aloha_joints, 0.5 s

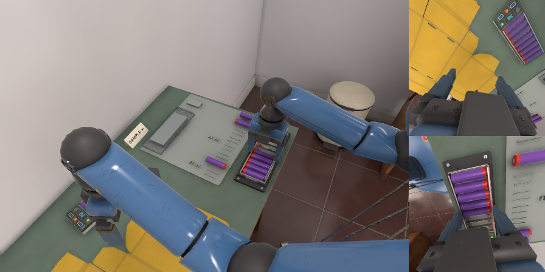R joints 11 -16 117 0 -102 -93, 332 -264 39, 0 0 -100, 99 -14 0, 73. L joints -12 27 86 0 -112 32, 571 110 148, 0 0 -100, 33 -94 0, 94. Torso joints 689. Camera 286 310 717, 26 -62 -74, -93 -35 -3
[-0.214, 0.464, 1.496, -0.004, -1.962, 0.551, 1.00, 0.188, -0.271, 2.048, -0.002, -1.779, -1.621, 0.78, 0.689]

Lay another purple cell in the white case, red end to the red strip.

[-0.215, 0.464, 1.495, -0.004, -1.962, 0.551, 1.00, 0.204, -0.250, 2.084, -0.002, -1.836, -1.638, 0.71, 0.689]
